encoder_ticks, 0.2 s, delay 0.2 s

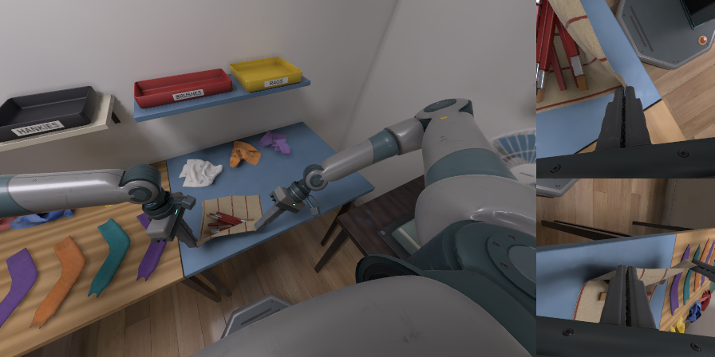R joints 84 58 -124 128 97 -17 -130, 404 -113 58, -2 76 -65, 4 65 75, 2. L joints 89 35 -107 125 89 -71 -21, 419 108 87, -17 -8 -98, -93 35 14, 2. Torso joints 708. Base. Head -23 49. Camera 127 -31 649, 60 -25 -76, -38 -92 0
3009,2702,633,3501,3154,1854,564,2,3066,2441,827,3475,3066,1241,1815,2,708,0,0,2048,1791,2607

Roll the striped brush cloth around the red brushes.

3011,2686,639,3522,3121,1798,711,0,3039,2446,820,3454,3104,1242,1779,0,708,0,0,2048,1791,2607
